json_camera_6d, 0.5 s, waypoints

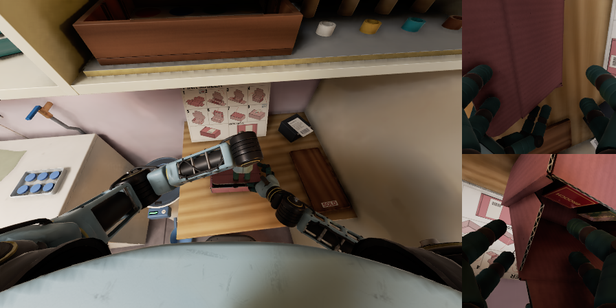R 98 79 640, -34 -40 85, -82 57 -6, 56, tips 18 -38 131, 19 34 131, -19 39 131, -19 -34 131. L 37 40 572, 1 23 97, 2 -97 23, 87, tips 19 52 131, 19 -51 131, -19 -49 131, -19 51 131. Base. Head 0 58. Camera 1556, 0 -53 -85
{"right": {"position": [0.098, 0.079, 0.640], "rotation": [0.463, 0.720, 0.517, -0.821, 0.569, -0.058], "gripper": 0.056, "thumb": [0.018, -0.038, 0.131], "index": [0.019, 0.034, 0.131], "middle": [-0.019, 0.039, 0.131], "ring": [-0.019, -0.034, 0.131]}, "left": {"position": [0.037, 0.040, 0.572], "rotation": [-1.000, -0.021, 0.013, 0.024, -0.974, 0.225], "gripper": 0.087, "thumb": [0.019, 0.052, 0.131], "index": [0.019, -0.051, 0.131], "middle": [-0.019, -0.049, 0.131], "ring": [-0.019, 0.051, 0.131]}, "base": [0.000, 0.000, 0.000], "head": [0.000, 1.012]}

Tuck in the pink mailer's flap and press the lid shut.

{"right": {"position": [0.147, 0.092, 0.614], "rotation": [0.524, 0.711, 0.469, -0.810, 0.586, 0.017], "gripper": 0.057, "thumb": [0.018, -0.037, 0.131], "index": [0.019, 0.036, 0.131], "middle": [-0.019, 0.039, 0.131], "ring": [-0.019, -0.036, 0.131]}, "left": {"position": [0.037, 0.040, 0.573], "rotation": [-1.000, -0.021, 0.010, 0.022, -0.975, 0.223], "gripper": 0.088, "thumb": [0.019, 0.052, 0.131], "index": [0.019, -0.052, 0.131], "middle": [-0.019, -0.058, 0.130], "ring": [-0.019, 0.052, 0.131]}, "base": [0.000, 0.000, 0.000], "head": [0.000, 1.012]}
